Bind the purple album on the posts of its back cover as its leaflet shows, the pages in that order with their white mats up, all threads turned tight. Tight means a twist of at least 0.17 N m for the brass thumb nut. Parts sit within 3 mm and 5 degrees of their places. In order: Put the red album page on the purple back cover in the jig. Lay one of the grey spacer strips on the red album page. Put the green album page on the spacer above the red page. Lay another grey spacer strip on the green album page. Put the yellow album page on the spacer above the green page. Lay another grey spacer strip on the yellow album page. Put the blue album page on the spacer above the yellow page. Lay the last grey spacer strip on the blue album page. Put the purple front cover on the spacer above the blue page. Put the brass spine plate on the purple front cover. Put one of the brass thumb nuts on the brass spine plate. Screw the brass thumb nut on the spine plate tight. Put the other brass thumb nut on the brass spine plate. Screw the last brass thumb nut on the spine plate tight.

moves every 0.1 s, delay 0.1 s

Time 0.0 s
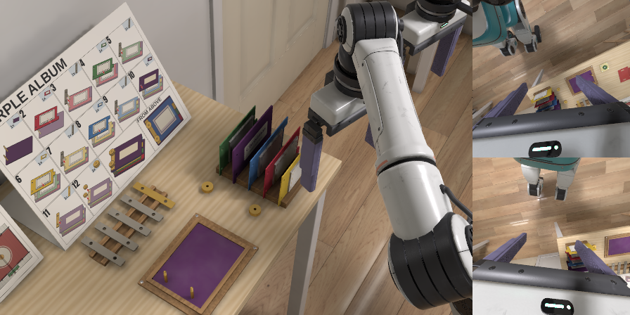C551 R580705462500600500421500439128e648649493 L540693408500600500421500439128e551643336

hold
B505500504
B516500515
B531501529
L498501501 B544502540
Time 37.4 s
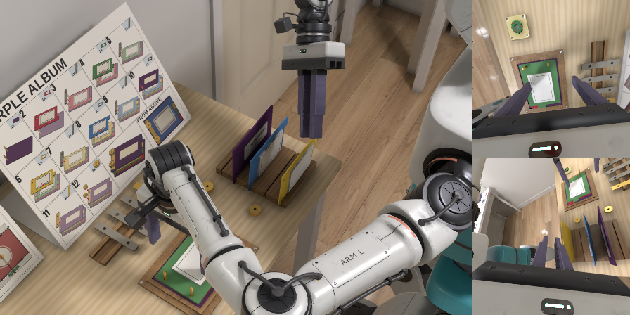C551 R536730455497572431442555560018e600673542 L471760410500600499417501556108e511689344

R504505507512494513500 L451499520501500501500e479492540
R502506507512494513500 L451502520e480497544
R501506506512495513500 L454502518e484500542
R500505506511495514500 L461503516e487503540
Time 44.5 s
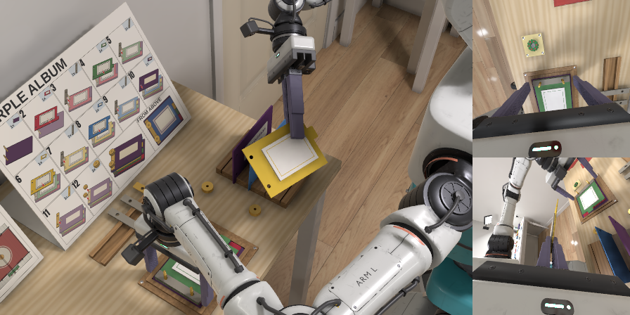C551 R527720445504542409472588539005e592685538 L474761395500600500417500556114e519693335

R481497497487505491500 L507461525500511500500
R478497498485506491500 L505458530500513499500e485481519
R476497499485507491500 L505458532500514499500e484477523
R475496501485507491500 L505458532500515500500
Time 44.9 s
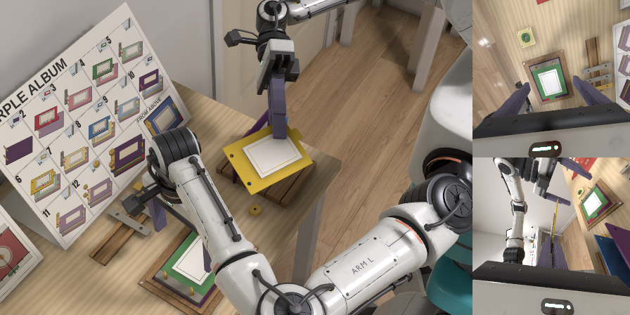C551 R517718444500520402488597520005e588697534 L477741408500600500430500571114e513685342

R475497503485506491500 L505458532500515500500
R478498503487505493500 L504458532500514500500
R484498502491504495500 L505460532500514499500
R492499501495502498500 L510464530500513499500
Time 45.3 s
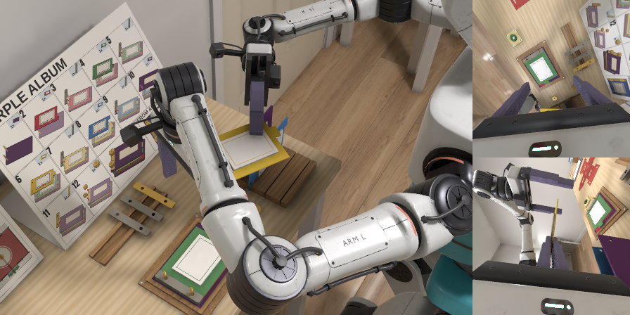C551 R508718445494502400499600503005e585705530 L479725420500600500445500584114e508678352

L516470528500510500500e496480522
R500500500 L526483525501505501500e499484515
L535495522501502500500e500490509
L534502518
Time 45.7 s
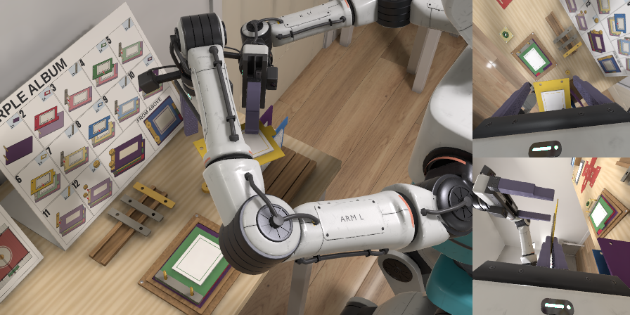C551 R507717445493499400500600499005e584707528 L489715432499600500456500590114e506669362

L528505514
L518509509
L509510504
L503507501
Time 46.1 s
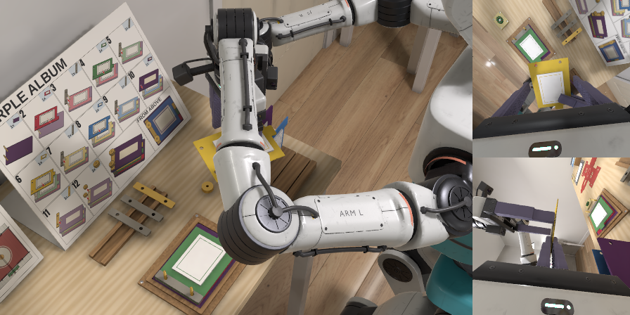C551 R507717445493500400499600500005e584707528 L500717437500600500456500590114e506668364

L501502500
hold
hold
L500499500500500501477
hold
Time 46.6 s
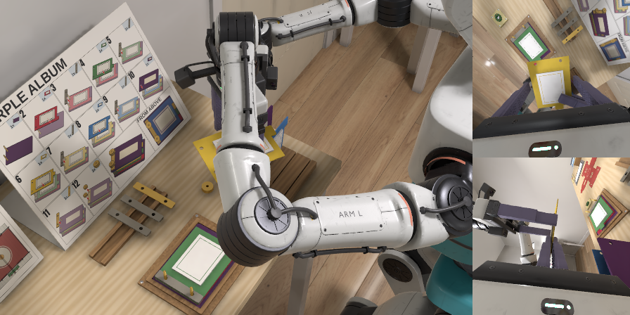C551 R507717445493500400499600500005e584707528 L500718437500600500456500590114e506669364

L500500500500500501500
hold
hold
R500500500500500499500
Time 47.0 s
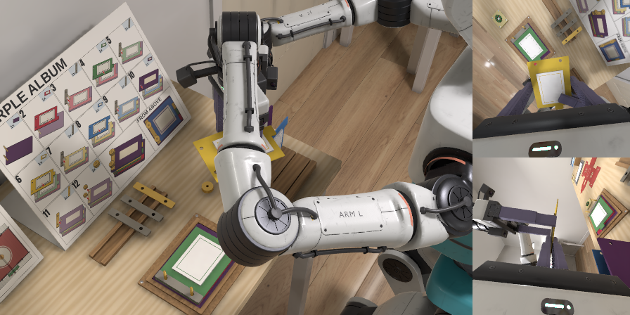C551 R507717445493500400500600500005e584707528 L500718437499600500456499590099e506669364

hold
hold
R500500500500500500519
hold
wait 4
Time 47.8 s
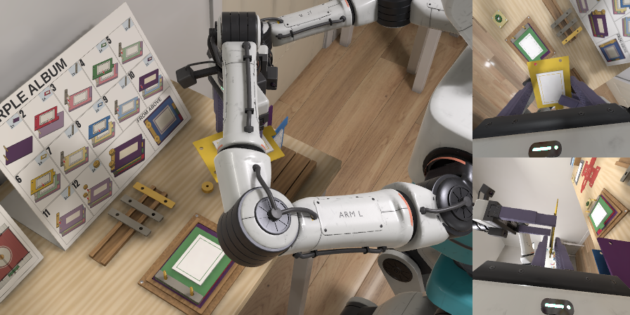C551 R507717445493500400500600500025e584707528 L500718437499600500456499590099e506669364

R500500506 L499501495500499500500
R501500516 L497504486500498500500
R504501521503499501500 L492512477500494500500
R509503520506498503500 L486523471500488500500
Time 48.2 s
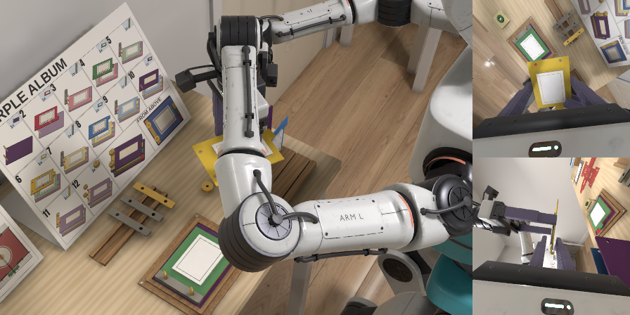C551 R508717450493500400500600500024e586707530 L499720433499600500454499589099e507672359

R513505514509497505500 L482532469500484499500
R517507505512495507500 L481535470500482499500
R518508499514494509500e504477508 L480536471499482500500e510518477
R518509499515494509500 L480537470499482500500e511516479
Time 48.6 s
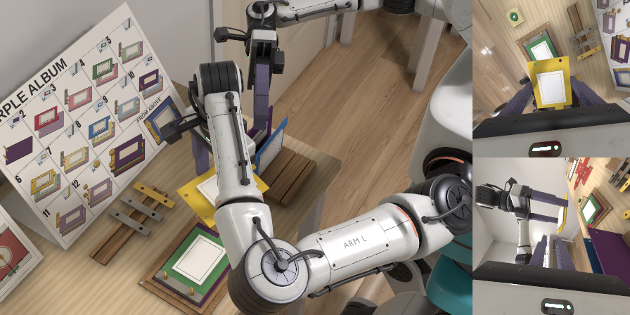C551 R514720454498515401491598515024e589699535 L491734420500600500433500575099e510681347

R517508501515494509500 L482536474500483500500
R515508502514494509500 L485535479500486500500
R513508503514494510500 L490529486500491500500
R512508505514494510500 L496522493
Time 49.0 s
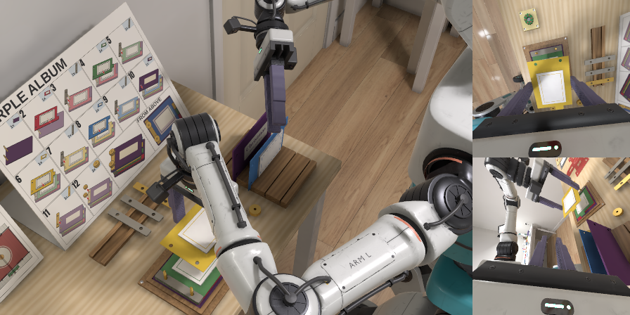C551 R521724454503537407475590535024e591690538 L483750409501600500418501557099e514688341

R511508507513495510500 L499513498
R509508508513495510500 L500505500
R507506507512495509500
R505504505509496507500
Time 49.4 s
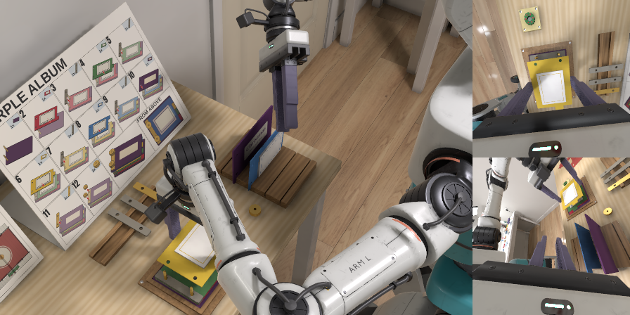C551 R525727457503554416461578549024e593684539 L483754408500600500417500556099e514689340

R503503503505497505500
hold
R500500500501500500500
hold
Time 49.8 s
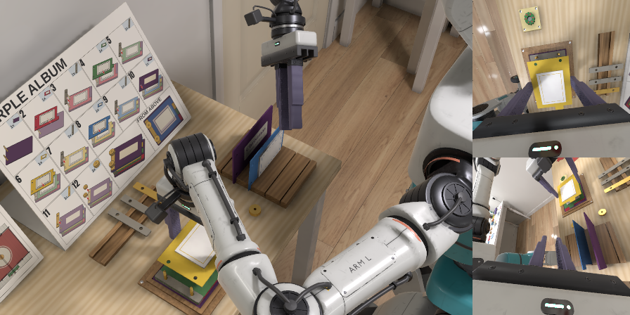C551 R526728458502561421453570553024e595680539 L483754408500600500417500556099e514689340

hold
L497502496499500500500
L495505493499500501500
R500500500 L495508493
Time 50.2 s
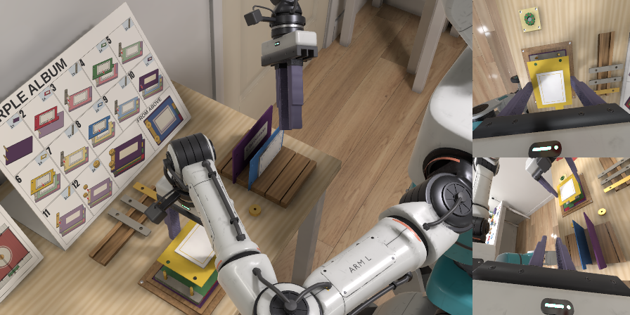C551 R526728458502562421453570554024e594680539 L482755407500600499417501556099e514689340

L497510495
L498513498
L500514500
L500514500
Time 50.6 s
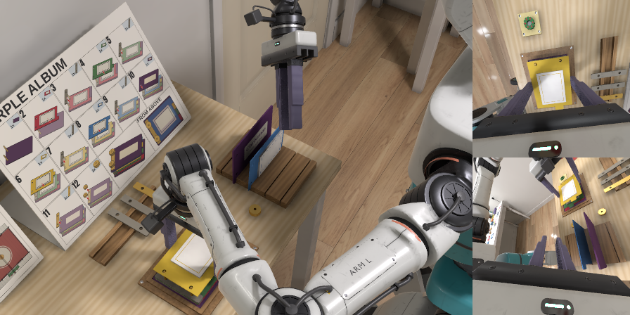C551 R526728458502562421453570554024e595680539 L481759406500600499417500556099e515690339

L500512500
L500507500
hold
hold
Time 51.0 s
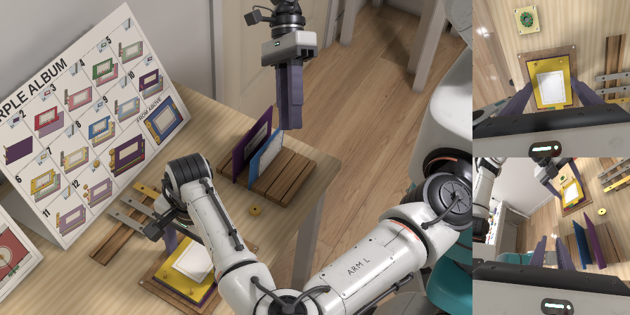C551 R526728458502562421453570554024e595680539 L481764406499600499417500556099e515691339

R500500500500500500494 L500500500500500500510
L500500500500500500509
hold
hold
R500501501501499502500 L499495501
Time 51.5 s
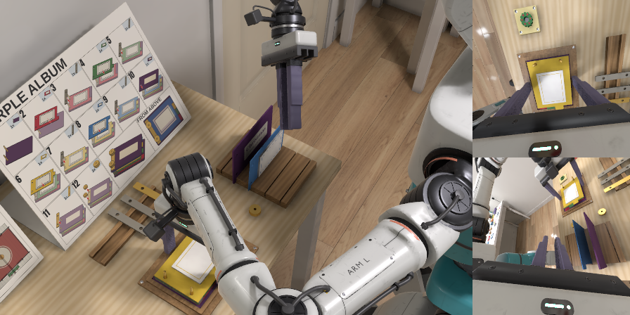C551 R526728458502562421453570554018e595680539 L481764406499600499417500556109e515691339

R501502503504498504500 L497487502
R501504506507497507500 L488484509
R502506509510495510500 L473489519e483486524
R501507511512494511500 L462495527e477484536
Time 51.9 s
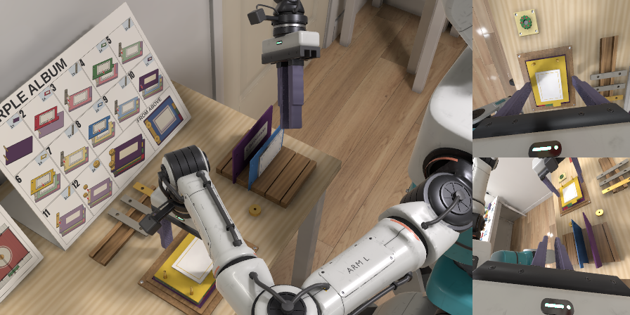C551 R527729460500568427446562557018e596677540 L477759409499600499417500556108e511688345

R499506511512495512500 L458498530500499500500e477488541
R498506510512495513500 L458501531e478493545
R497506511511494513500 L457503531501500500500e480497548
R496506510511494513500 L460505528e485502544
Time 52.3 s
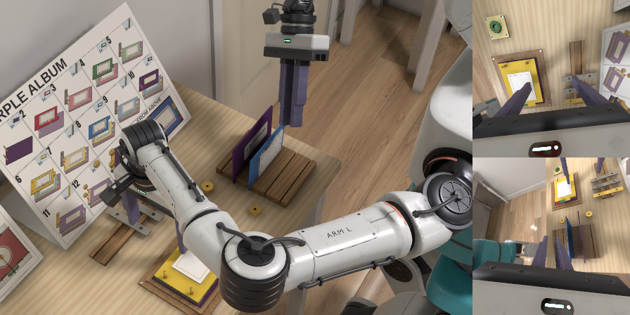C551 R527732464493578438433542561018e598671540 L461758420501600499417501555108e503684360

R494506510511494513500 L467507524e489505539
R493505509510495513500 L478506516e494503527
R492504508510495514500 L490503507
R493503507509495513500
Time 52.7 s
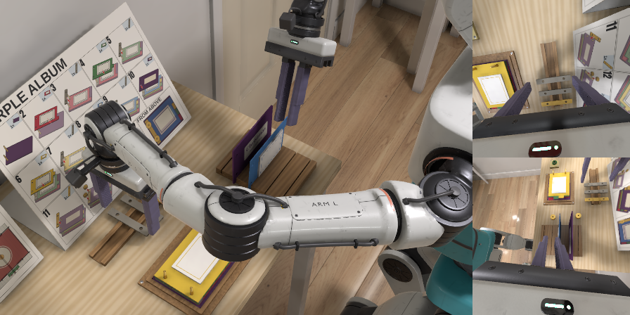C551 R524735469480586452421514559018e602665540 L447761431501600500417501556108e498685378

R495503506507496509500
R496502504504498506500 L499500499
hold
hold
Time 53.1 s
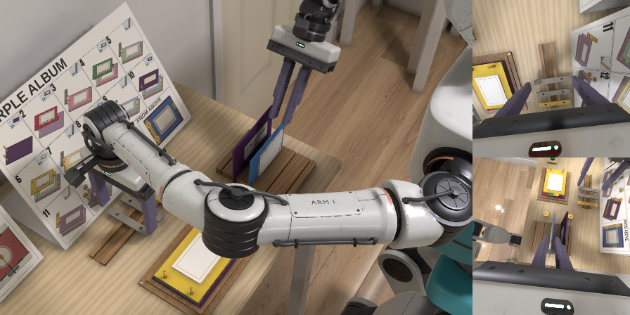C551 R522736471471586459417499556018e603663540 L447761431500600500417500556108e498685378

hold
R499508500501500501500e499499498 L500505500
R499517501e497501498 L500510500
R500524501501499501500 L500513499
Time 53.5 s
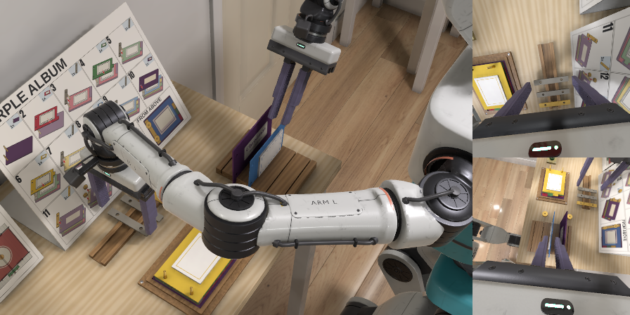C551 R522737471470586460417498556018e603663539 L447761431500600500417500556108e498685377

R500527501 L501512500
R500525500 L501507500
R500520500
R500511500
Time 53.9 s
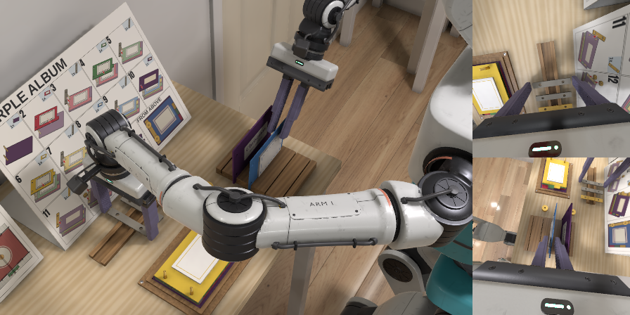C551 R521749471470587460417496555018e600668540 L447766431500600500417500556108e498687377

R500504500
hold
hold
R500499500500500500482 L500500500500500500482
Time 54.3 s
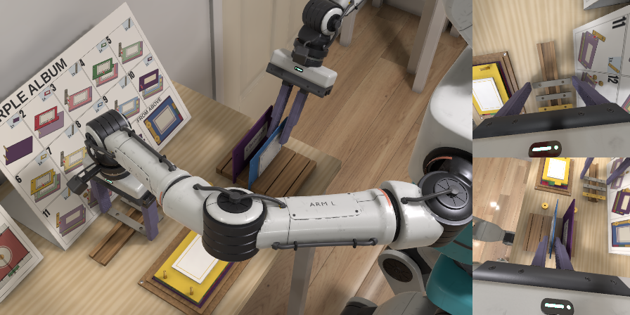C551 R521751471470586460417496555018e600668540 L447766431500600500417500556108e498687377

hold
R500500500
hold
hold
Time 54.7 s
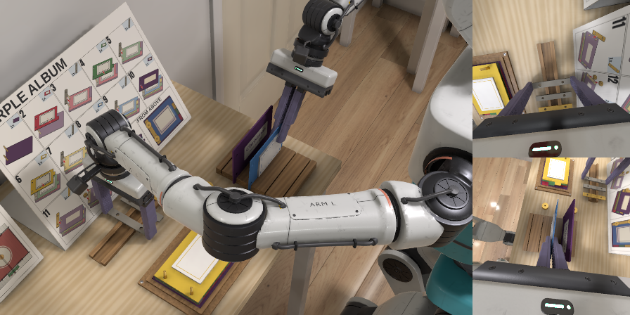C551 R522751471470586460417497555005e600668540 L447766431500600500417500556099e498687377

hold
R500498501
R500488500 L500495499
R500474500 L502488496
R501461499 L510482487
R502454499 L519479477
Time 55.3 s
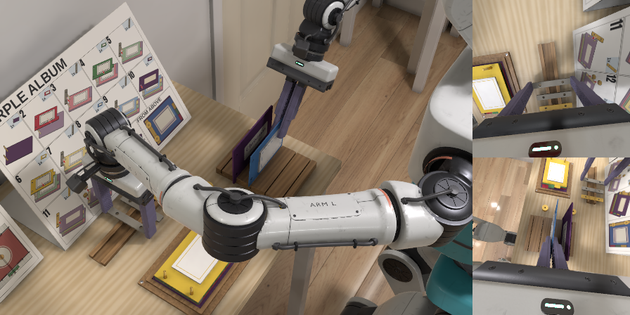C551 R522745471470586460417496556005e601666540 L447763430500600500417500556099e498686376

R502452498500500499500e509480495 L526479468
R502456497499501498500 L530481463
R505471494496502494500 L530487462
R507486492493504490500 L529493463e522505459
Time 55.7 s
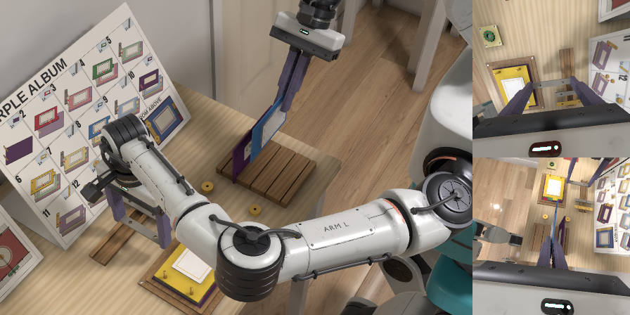C551 R523725471470587460417498556005e605658538 L457755417499600500417499556099e504684358

R507496489491505487500 L529498464e523506463
R507500487489505486500 L528500466
R507501487489506486500 L523502472
R506501487489506486500 L517502479
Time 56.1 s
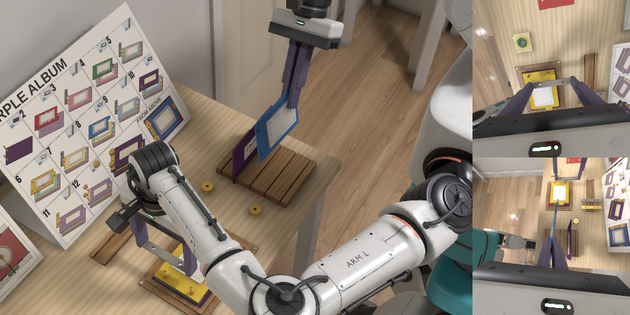C551 R526721465485584448424523561005e601662537 L471753400499600500417499556099e516689338

R504500486489505487500 L509501489
R502500486489505487500 L503500496
R502499488490505489500
R501499491492504492500
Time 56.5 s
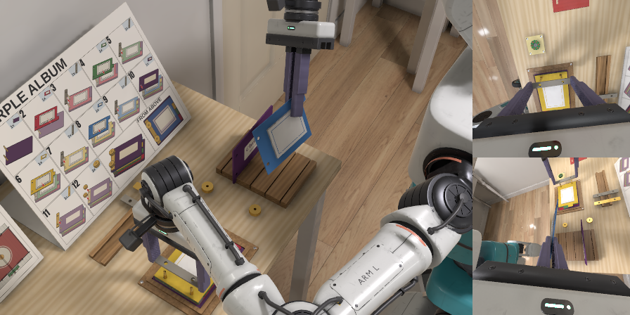C551 R527721459496576436436548561005e597668537 L474753396500600500417500556099e518691335

R501500495496502496500
hold
R500500500
hold
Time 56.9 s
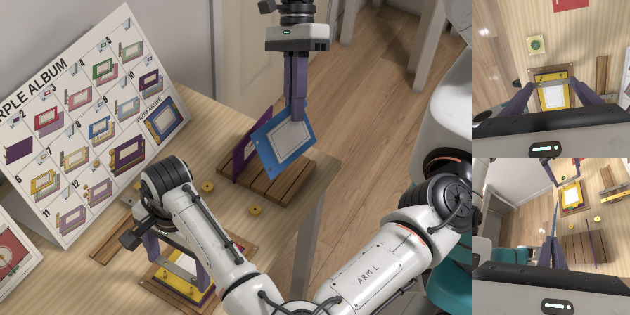C551 R528721457498573432441554559005e596670537 L474753396500600500417500556099e518691335

hold
hold
R500500496496502497500 L498504498
R499499492492504493500 L497508496
R497499489490505490500 L498510497
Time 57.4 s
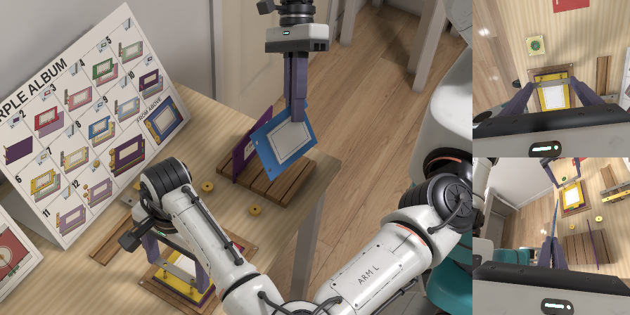C551 R528721456499570429444558558005e596671537 L474754395500600500417500556099e518691335

R496498487488505488500e491515497 L499510498
R494498486487505488500 L500512499
R492498487487506489500 L500513499
R493498490488505491500 L500512500
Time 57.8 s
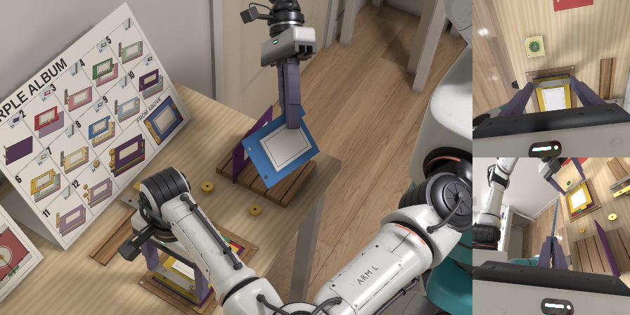C551 R525720451504556417460577550005e592677536 L473759394500600500417500556099e519691335

R494499493491504493500 L500510500
R496500496495503496500 L500506500
hold
L500500500
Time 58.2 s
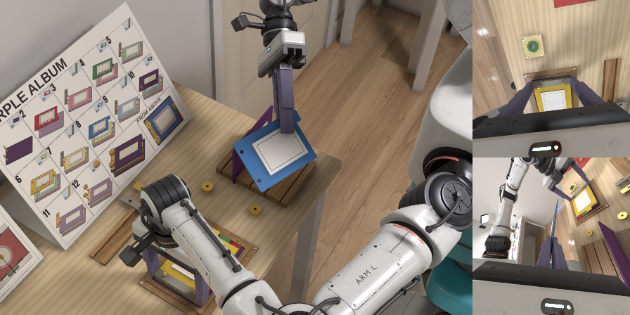C551 R523720448503545411469585542005e590684536 L473763394500600500417500556099e519692335

hold
L500500500500500500515
hold
hold
hold
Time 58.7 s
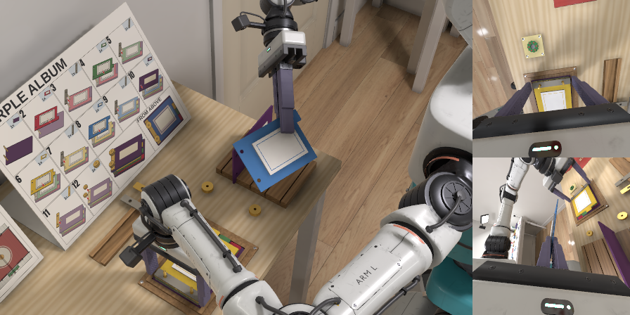C551 R523720448503545411469585542005e590684536 L473763394500600500417500556114e519692335

R500500499499500500500 L500498501
R497499498497501498500 L503490503500501500500
R493498496493502495500 L506480507500502500500
R490498494489504492500 L507469515500506500500
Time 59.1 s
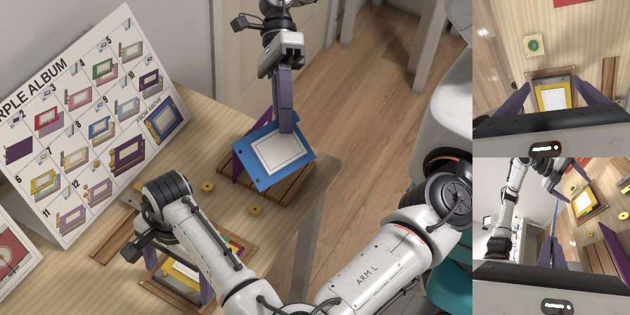C551 R522720447504541409473588538005e589687535 L475758396500600500418500557114e518691335

R487498494487506491500 L507462524500510500500
R484497495485506490500 L506459530500513500500
R482497496485506490500 L505458532500515500500
R480497497485506491500 L505459533500515500500e485477525
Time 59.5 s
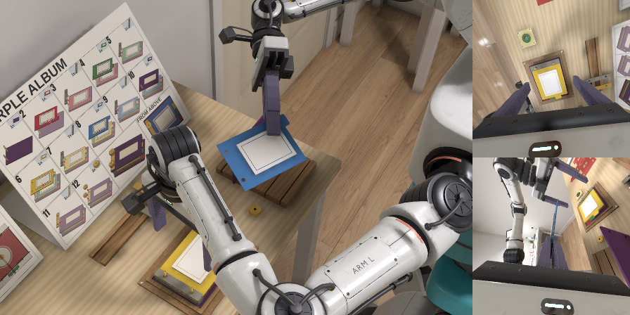C551 R515718445500520402489597520005e587698533 L477741408500600500430500571114e513685342

R480497499485506492500 L505459533500515500500e486474528
R483497500487505493500 L505458532500515499500e488475529
R488498500491504495500 L506460532500514499500e490476529
R493499500 L511466531500512500500
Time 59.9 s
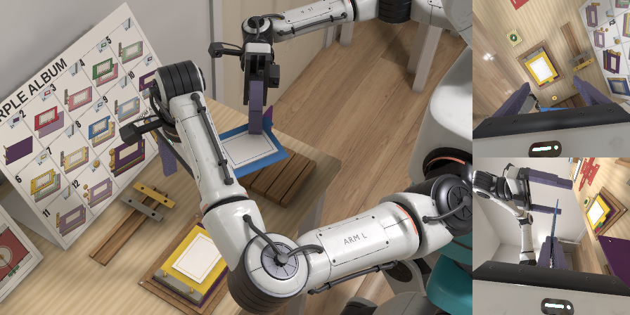C551 R508717445495502400499600502005e585705529 L480724420500600500446500584114e509677352

R498500500499501499500 L517473529500510500500
L527484525500506500500
L535495521
L534502518
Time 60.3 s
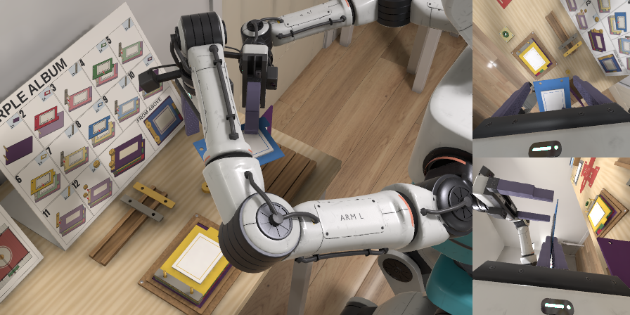C551 R507717445493500400500600500005e584707528 L492715433500600499456500590114e506669363

L527506514e500495505
L517509509e500498502
L508509504e500501499
L503506501
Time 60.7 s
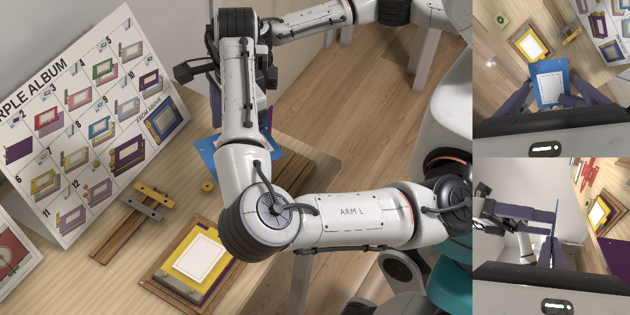C551 R507717445493500400500600500005e584707528 L500718437500600499456500590114e506667365

hold
L500500500
hold
L499500500501500500476
L500500500
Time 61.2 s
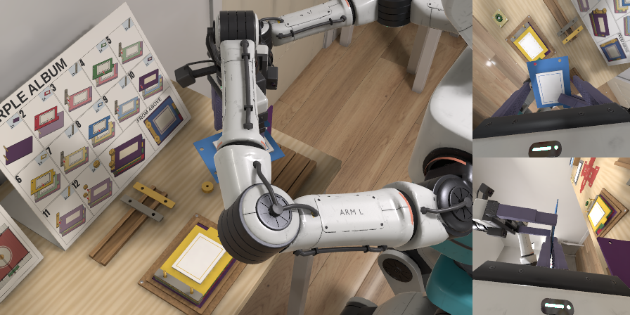C551 R507717445493500400500600500005e584707528 L500718437500600500456500590114e506668364

L501500499501500500500
hold
hold
hold
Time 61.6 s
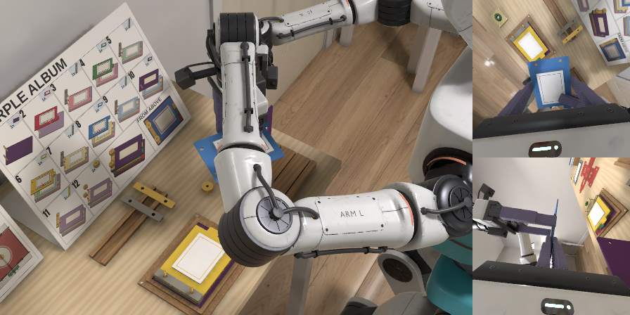C551 R507717445493501400500600501005e585707528 L500718437500600501456499590099e506668364

R500500500499500500500
hold
hold
R500500500500500500519
hold
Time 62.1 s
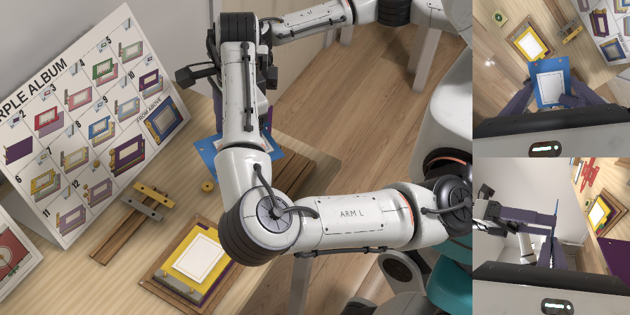C551 R507717445493500400500600500005e584707528 L500718437500600500456500590099e506668364

hold
hold
hold
hold
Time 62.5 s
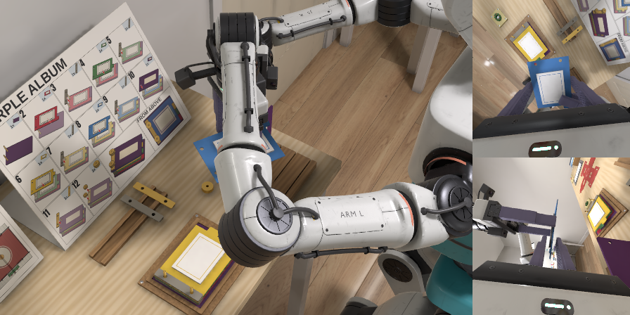C551 R507717445493500400500600500024e585707528 L500718437500600501456499590099e506668363

R500499506 L499502495500499500500
R501499516 L497505486500498500500
R503501522502499501500 L493512477500494500500
R507503521505498503500 L487523471499488500500
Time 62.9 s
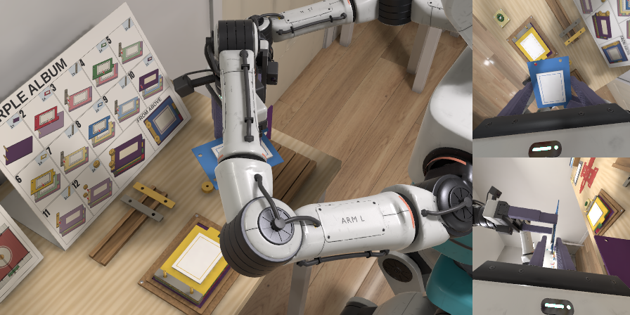C551 R508717450493501400500600501024e585707529 L499720433500600501454499589099e507670361

R511505515509496506500 L482531469499484500500
R514507506513495508500 L480535470499482499500
R515507501514495508500e504476508 L479536470499482500500
R514507501514494508500 L479536470499482500500
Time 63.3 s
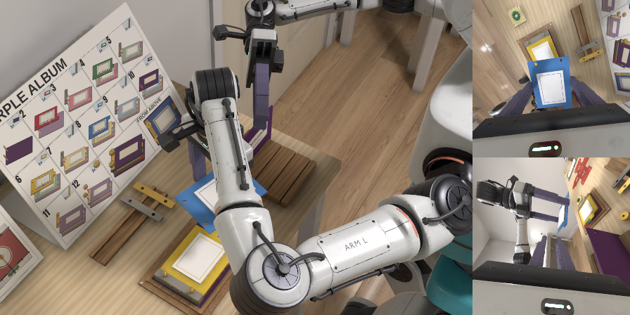C551 R513720455498515401490598516024e587702533 L491734420501600500433500575099e509679350

R513507503515494509500 L482536474499483500500
R512508504514494509500 L485535479499486500500
R510507506514494510500 L490529486500491501500
R509507507514494510500 L495522493
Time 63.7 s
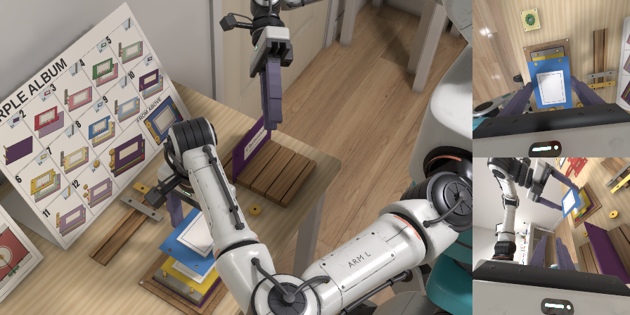C551 R518723456503537407476591535024e589692536 L483749409501600499418501557099e513686342

R507506508513494510500 L499513498
R506506509513494510500 L500505501500500500500
R505506509512495509500
R503504507509496508500
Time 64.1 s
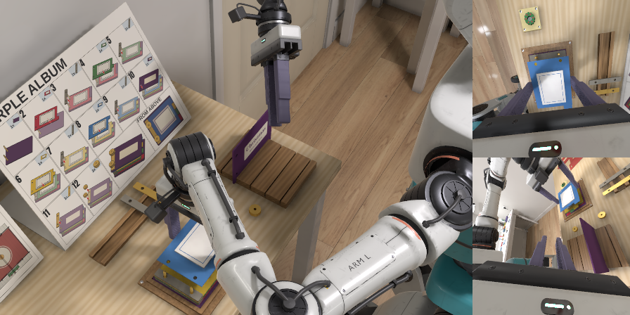C551 R522726460503557418458575551024e591683537 L483754409501600500417501556099e514688341

R502503504505498505500
hold
hold
hold
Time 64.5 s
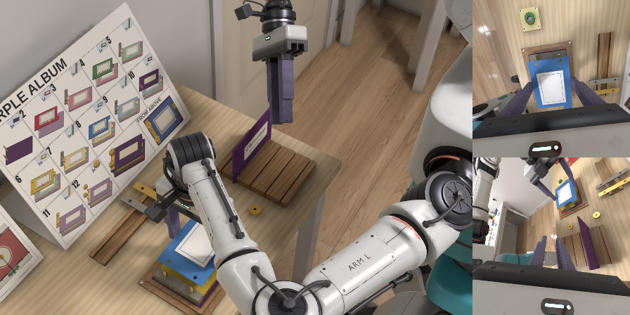C551 R522727461502561421453571553024e592681537 L483754409501600500417501556099e514688341

L498502496499500500500
L496504492
L496507492499500501500
L496509495499500501500
L498510498
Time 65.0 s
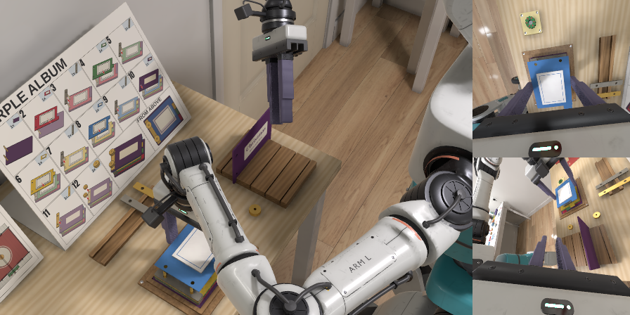C551 R522727461502561421454571553024e592681537 L481756406500600499417501556099e514689340

L499511499
L500512500
L500511500
hold
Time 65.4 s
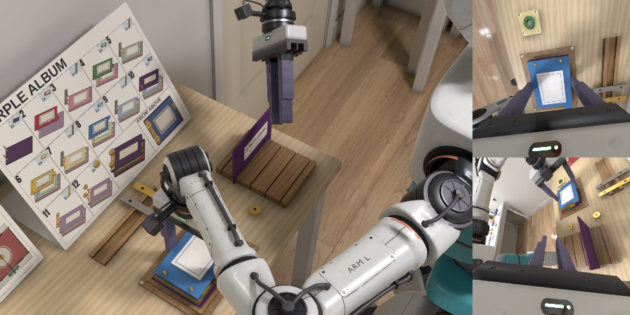C551 R522727461502561421454571553024e592681537 L481762406500600498417501556099e514690340

L500501500
hold
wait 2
R500500500500500500494 L500500500500500500510
L500500500500500500509
